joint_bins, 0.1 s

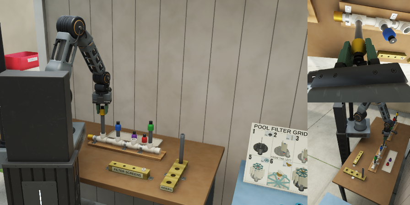R joints 30 17 131 0 32 155, 347 -169 206, 0 0 -100, -9 -100 0, 31. Torso joints 590. Base. Camera -1204 -368 774, 95 -5 -31, -4 -100 3

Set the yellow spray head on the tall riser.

128 128 128 128 128 132 125 128 128 128 128
